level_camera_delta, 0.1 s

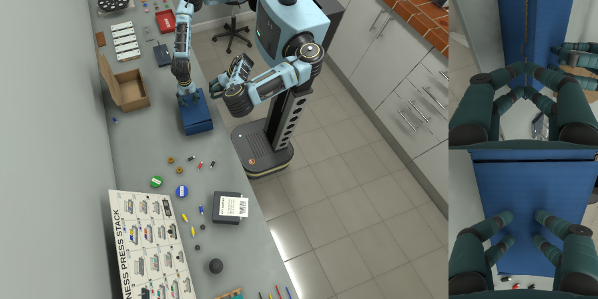R -189 927 741, 0 100 0, 96 0 28, 26, tips 18 -20 131, 19 23 132, -19 20 131, -19 -20 131. L -73 918 775, -67 72 -18, -70 -69 -18, 0, tips 18 8 129, 19 -4 130, -19 -4 130, -19 7 130. Base. Camera 1883, -2 89 45, 100 2 0

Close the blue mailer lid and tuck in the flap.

R500500500500500500499t500499500i500499500m500500500r500499500 L500500500t500502500i500500499m500500499r500500499 B500500500
